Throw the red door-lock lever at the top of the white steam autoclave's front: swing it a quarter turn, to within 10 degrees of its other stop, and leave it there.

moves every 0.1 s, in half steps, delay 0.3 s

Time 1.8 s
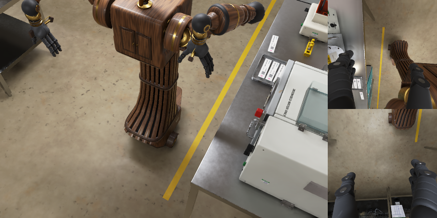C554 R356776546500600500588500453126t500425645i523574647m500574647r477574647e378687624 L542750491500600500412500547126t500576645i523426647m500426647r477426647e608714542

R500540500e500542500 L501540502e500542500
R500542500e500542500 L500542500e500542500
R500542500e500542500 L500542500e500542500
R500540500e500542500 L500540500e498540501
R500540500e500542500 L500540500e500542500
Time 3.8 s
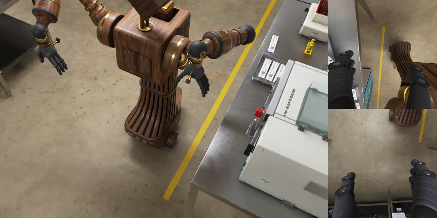C554 R356809546500600500588500453126t500425645i523574647m500574647r477574647e379722624 L543783491500600500412500547126t500576645i523426647m500426647r477426647e607747544

L546466461489522488500
L558460451488526486500
L567456445486530483500
L572456442485530481500
L573460441485530481500
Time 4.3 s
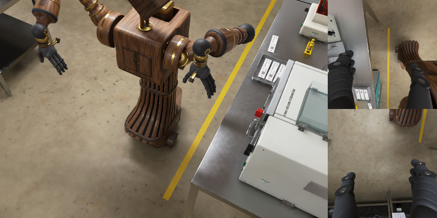C554 R356809546500600500588500453126t500425645i523574647m500574647r477574647e379722624 L551777484507600494419509558126t500576645i523426647m500426647r477426647e606746544

R501500502 L577464438485530481500
L580464436485532481500
L581468435485530481500
L583472437485530481500
L584474435485530481500
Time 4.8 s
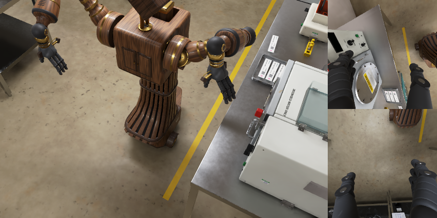C554 R356809546500600500588500453126t500425645i523574647m500574647r477574647e379722624 L571766468518596477442529576126t500576645i523426647m500426647r477426647e607749542

L586476434486528483500
L586480434487526485500
L584484435487524485500
L579490442490516490500
L572494449494508495500
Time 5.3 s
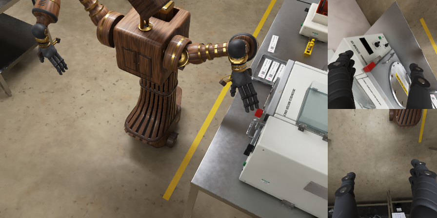C554 R356809546500600500588500453126t500425645i523574647m500574647r477574647e379722624 L594759450523589460470546584126t500576645i523426647m500426647r477426647e611758535

L560498457
L550498466
L536498475
L525498483
L513498491499500498500
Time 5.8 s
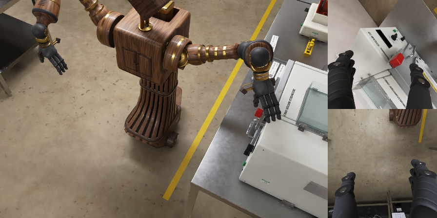C554 R356809546500600500588500453126t500425645i523574647m500574647r477574647e379722624 L614757436523585453481552584126t500576645i523426647m500426647r477426647e611760530

L503498498
hold
hold
L496500493
L491498487
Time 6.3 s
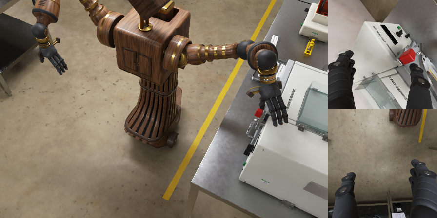C554 R356809546500600500588500453126t500425645i523574647m500574647r477574647e379722624 L618757432524585452482552583126t500576645i523426647m500426647r477426647e609758529

L485494479
L479490473
L475492466
L472496459
L471506454498498501500t500497501
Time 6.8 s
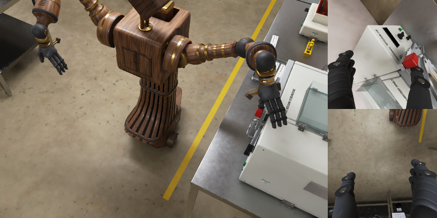C554 R356809546500600500588500453126t500425645i523574647m500574647r477574647e379722624 L616756429524585453482552583126t500577644i523426647m500426647r477426647e607755528

L472516456
L477528460t500496502
L484534465
L486534473t500496502
L489532481t500495502
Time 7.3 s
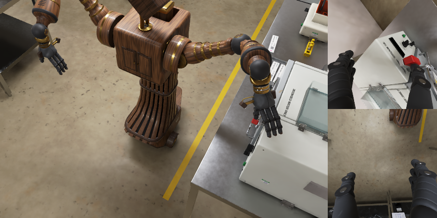C554 R356809547500600500588500453126t500425645i523574647m500574647r477574647e379722624 L609757418524585453482552584126t500578644i523426647m500426647r477426647e599745524

L494526487
L498520494
L501510497
hold
hold
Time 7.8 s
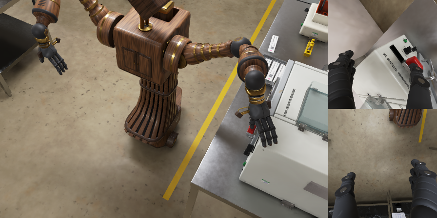C554 R356809546500600500588500453126t500425645i523574647m500574647r477574647e379722624 L606765413524585453481552583126t500575645i523426647m500426647r477426647e599747520

hold
L496498501t500499500
L487490506t500500501
L468478517t500501500
L448470530t500502499
L430470540
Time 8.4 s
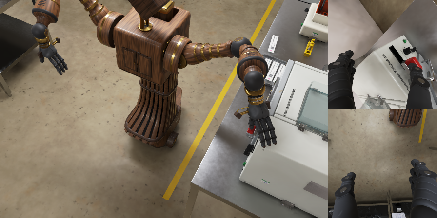C554 R356809546500600500588500453126t500425645i523574647m500574647r477574647e379722624 L605765413524585453481552583126t500574646i523426647m500426647r477426647e599747520

L424476545
L428484540
L439488534
L455494526
L472496516
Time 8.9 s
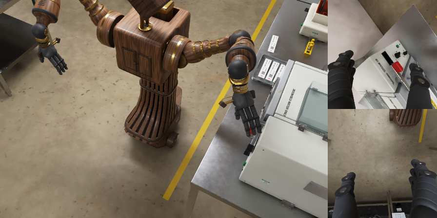C554 R356809547500600500588500453126t500425645i523574647m500574647r477574647e379722624 L589759422525584452481553583126t500575645i523426647m500426647r477426647e597742526

L487498506
hold
hold
hold
hold
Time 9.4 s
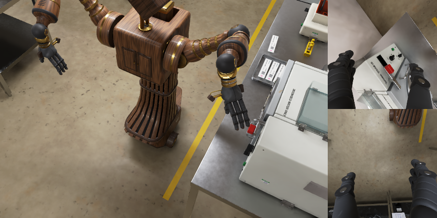C554 R356809546500600500588500453126t500425645i523574647m500574647r477574647e379722624 L580757427524584452481552583126t500576645i523426647m500426647r477426647e595737530

hold
hold
hold
hold
hold
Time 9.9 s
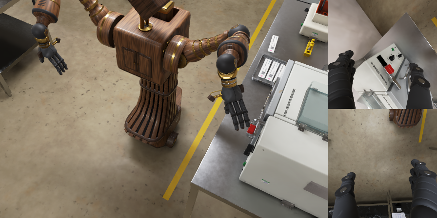C554 R356809546500600500588500453126t500425645i523574647m500574647r477574647e379722624 L580757427524584452481552583126t500576645i523426647m500426647r477426647e595737530

hold
hold
hold
hold
hold
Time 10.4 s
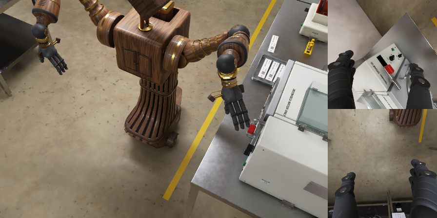C554 R356809546500600500588500453126t500425645i523574647m500574647r477574647e379722624 L580757427524585452481552583126t500576645i523426647m500426647r477426647e595737530

done
